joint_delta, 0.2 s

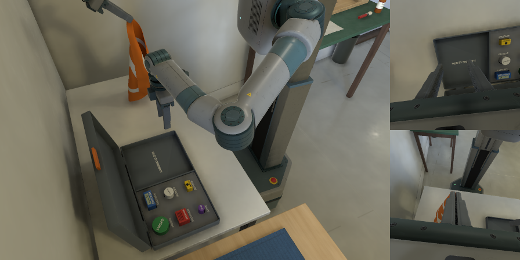R joints 116 15 -135 67 -27 110 -150, 561 -185 443, -72 -5 -69, -7 100 0, 2. L joints 73 39 -82 116 76 -93 79, 532 165 206, 0 0 -100, -7 100 0, 59. Torso joints 802. Base. Camera 680 922 1005, -22 -63 -75, -94 33 1

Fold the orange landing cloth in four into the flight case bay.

R528529575625418346597499 L499500500500499501500500 B500500500
